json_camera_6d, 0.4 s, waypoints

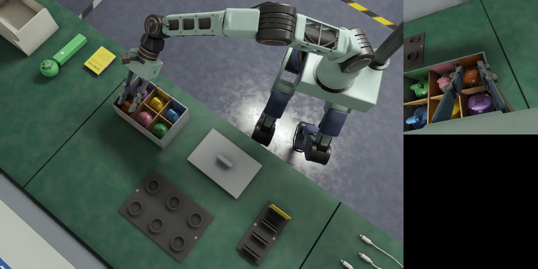R -251 -110 1082, -44 76 48, -79 -58 19, 35. Base. Camera 1083, 0 -31 -95
{"arm": {"position": [-0.251, -0.110, 1.082], "rotation": [-0.426, 0.296, -0.855, -0.789, -0.585, 0.190], "gripper": 0.035}, "base": [0.000, 0.000, 0.000]}

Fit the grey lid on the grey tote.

{"arm": {"position": [-0.251, -0.117, 1.060], "rotation": [-0.426, 0.295, -0.855, -0.788, -0.585, 0.190], "gripper": 0.034}, "base": [0.000, 0.000, 0.000]}
